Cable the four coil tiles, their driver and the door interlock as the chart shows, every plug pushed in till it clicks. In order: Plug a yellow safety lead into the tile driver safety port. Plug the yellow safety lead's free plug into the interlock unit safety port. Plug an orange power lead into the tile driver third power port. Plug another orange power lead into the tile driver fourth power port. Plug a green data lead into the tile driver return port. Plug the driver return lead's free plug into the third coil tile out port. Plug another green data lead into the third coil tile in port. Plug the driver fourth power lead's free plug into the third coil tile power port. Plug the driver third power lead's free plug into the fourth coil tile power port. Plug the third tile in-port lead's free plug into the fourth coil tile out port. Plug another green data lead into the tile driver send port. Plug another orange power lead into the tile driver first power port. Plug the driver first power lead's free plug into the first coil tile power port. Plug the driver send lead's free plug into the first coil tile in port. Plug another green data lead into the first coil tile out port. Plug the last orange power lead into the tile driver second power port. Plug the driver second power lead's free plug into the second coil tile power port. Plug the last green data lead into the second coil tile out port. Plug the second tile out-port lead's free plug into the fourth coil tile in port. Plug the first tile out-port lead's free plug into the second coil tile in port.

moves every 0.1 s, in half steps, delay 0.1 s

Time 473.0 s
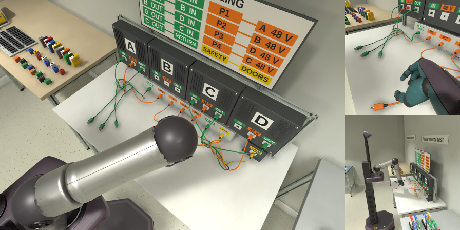C555 R467721357443582499499500600015t514526624i515568625m506544574r490540566l479540559e501596305

R489504478498456499500e482502549
R486508475500454500500
R484512475500452500500
R482516476500458500500
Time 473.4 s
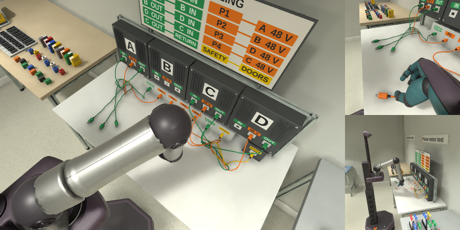C555 R466722353445582485474500597015t514526624i515568625m506544574r490540566l479540559e498597313

R479520478500466500500
R480522482500478500500
R481522486
R486516492500494500500
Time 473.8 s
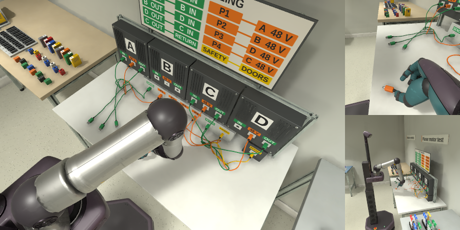C555 R463725350448582477460500592015t514526624i515568625m506544574r490540566l479540559e497600317

hold
hold
R499500498
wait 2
R485520494
